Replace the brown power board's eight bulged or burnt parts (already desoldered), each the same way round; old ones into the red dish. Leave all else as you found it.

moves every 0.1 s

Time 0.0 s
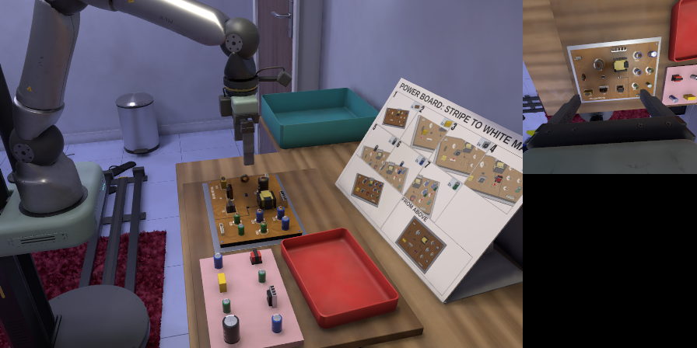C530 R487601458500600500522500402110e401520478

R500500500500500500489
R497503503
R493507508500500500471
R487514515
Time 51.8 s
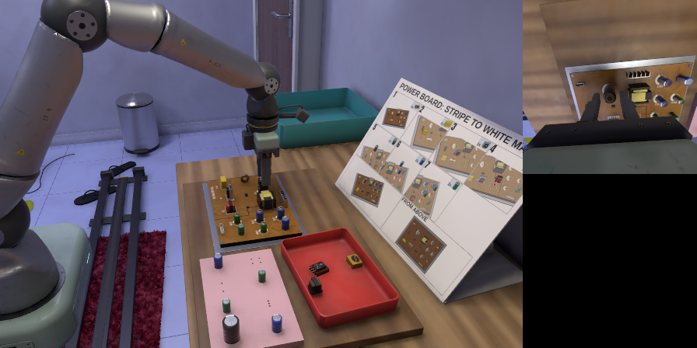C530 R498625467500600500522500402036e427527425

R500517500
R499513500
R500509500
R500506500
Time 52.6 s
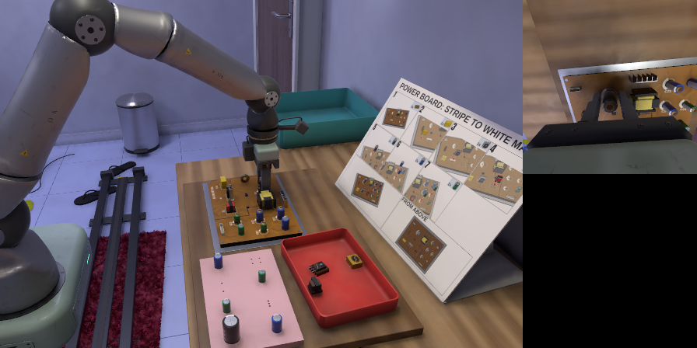C530 R498631467500600500522500402024e429529426

hold
hold
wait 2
R500493500
R500483500
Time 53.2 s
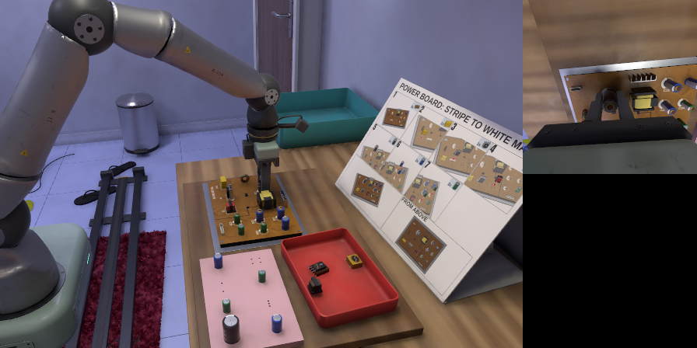C530 R498629467500600500522500402025e429528426

R501471499
R503465495
R509470481500499500500
R517480466
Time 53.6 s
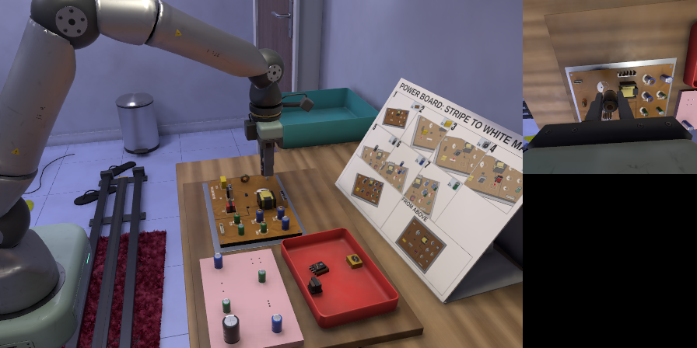C530 R501615461501600500522500403025e425525423

R521491457500499501500
R522499454500498500500e510502481
R523503452500498500500
R523502451
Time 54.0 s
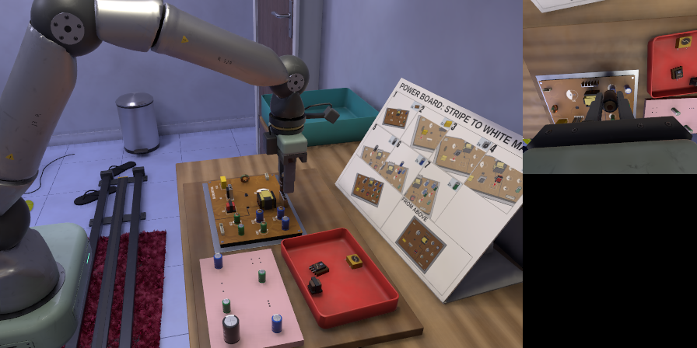C530 R509615443500600500524500403025e429526415

R523502453500499500500
R523502453500498500500
R524502452
R523502452499499500500
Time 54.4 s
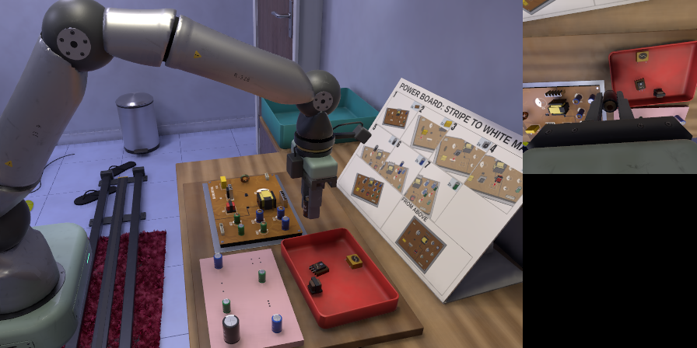C530 R521615419500600500527500404025e435529408

R523502452500498500500
R523503453500498499500
R521508456
R519513462500499500500
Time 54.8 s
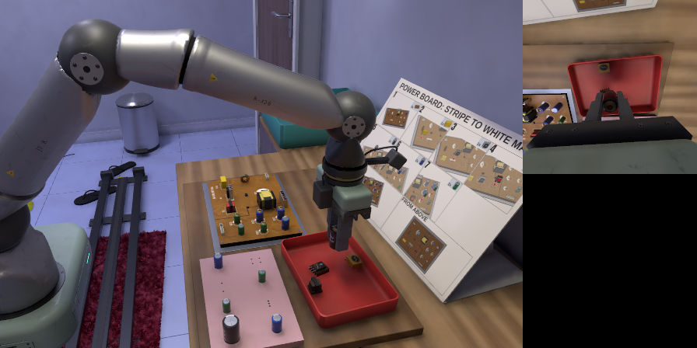C530 R530617401500600500529500404025e442536400

R513522474
R506529486
R502526496
R501519499
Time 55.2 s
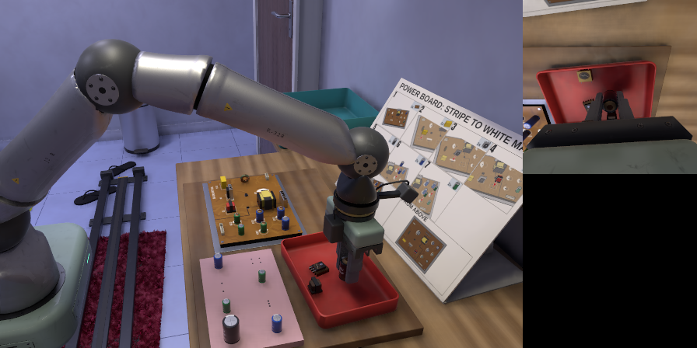C530 R534629393500600500529501404025e448541397

R500510500
R500505500
hold
hold
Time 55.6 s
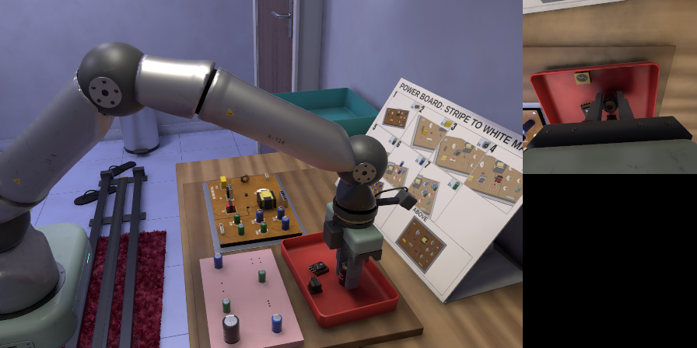C530 R534631393500600500529500404025e449542397

hold
R500500501500500500511
hold
hold
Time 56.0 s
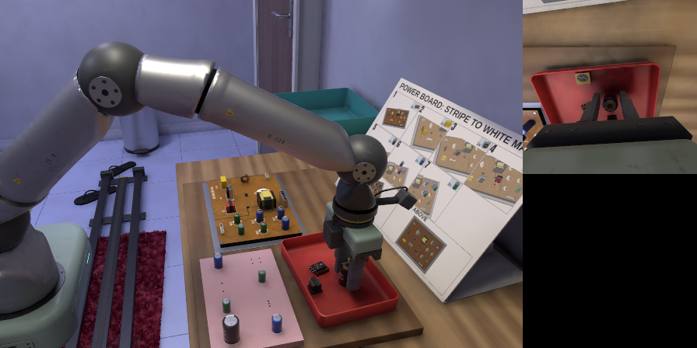C530 R534631393500600500529500404036e449542397

hold
R500499500
R500493500
R499485499
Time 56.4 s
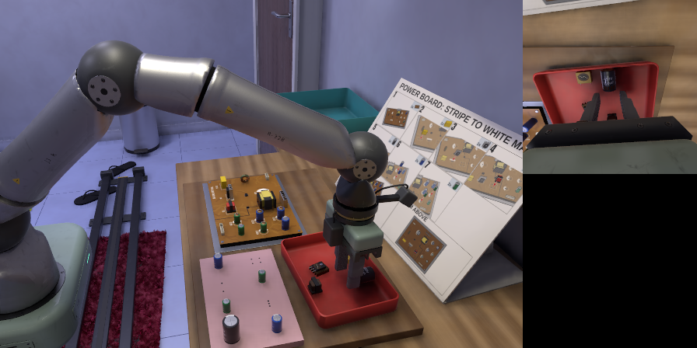C530 R534630393500600500529500404036e448542397

R498473499
R495465497
R483470489500501500500
R470479481
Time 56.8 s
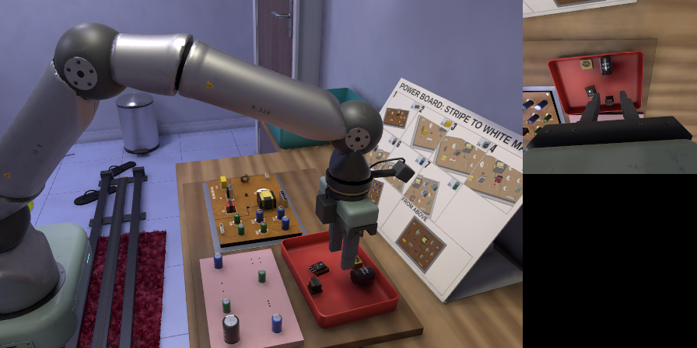C530 R528616390500600500529500404036e442536396

R462489476500502500500
R458497474500502500500
R456500473500502500500
R456500473500502500500
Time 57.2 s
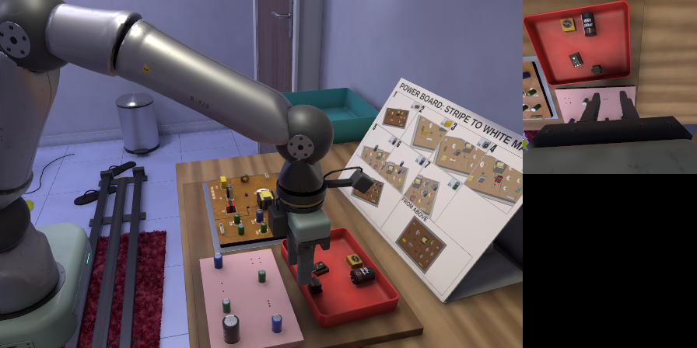C530 R509615378501600500526500403036e427525394

R456500473500502501500
R456500473500503501500
R460502475
R465505478500501501500
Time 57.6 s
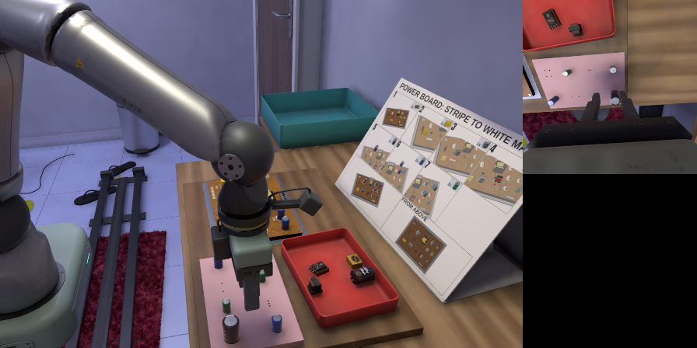C530 R491615367501600500523500403036e414519393

R477509485500501501500
R489511493
R497509498
R500505499
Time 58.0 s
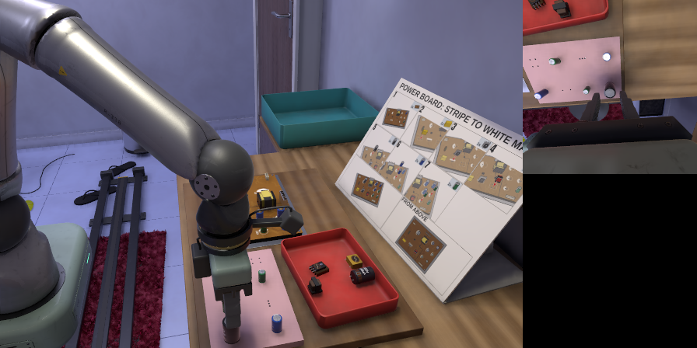C530 R486619364500600500522500402036e411518392

R500502500
hold
hold
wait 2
R500505500
